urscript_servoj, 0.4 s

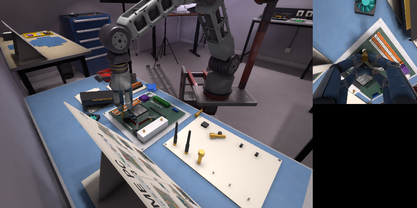R joints 55 31 85 1 64 122, 670 -495 77, 0 1 -100, -100 -5 0, 12, tips 18 -14 147, 18 14 147, -18 6 144, -18 -6 144. Torso joints 260. Base. Camera 1159 -365 439, -81 -1 -59, -1 100 -1
servoj([0.9562, 0.5433, 1.4828, 0.0090, 1.1195, 2.1313])
rq_move(232)
set_thumb([0.018, -0.014, 0.147])
set_index([0.018, 0.014, 0.147])
set_middle([-0.018, 0.006, 0.144])
set_ring([-0.018, -0.006, 0.144])
set_torso([0.260])
set_base([0.000, 0.000, 0.0000])

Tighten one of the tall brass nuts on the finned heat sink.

servoj([0.9428, 0.5672, 1.4404, 0.0063, 1.1327, 2.9214])
rq_move(255)
set_thumb([0.018, 0.001, 0.141])
set_index([0.019, -0.004, 0.138])
set_middle([-0.018, -0.003, 0.139])
set_ring([-0.018, 0.003, 0.139])
set_base([0.000, 0.000, -0.0003])
